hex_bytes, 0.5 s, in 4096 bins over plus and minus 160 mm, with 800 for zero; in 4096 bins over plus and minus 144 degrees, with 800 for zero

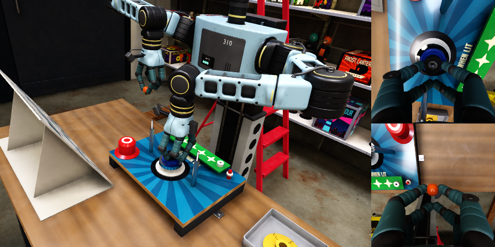R -87 333 820, 0 100 0, -68 0 73, 16, tips 19 -17 131, 19 15 130, -19 6 128, -19 -6 128. L 20 431 581, 0 100 0, 58 0 81, 26, tips 18 21 130, 19 -22 131, -19 -6 125, -19 5 125. Base. Camera 534, 5 49 87, 99 -10 0

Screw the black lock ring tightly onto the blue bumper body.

800800800800800800FF78008008008008008008008008008008008007FF7BA8037FF8008E6AF380297287E80060E8D18006EB87C80090B87C800800800
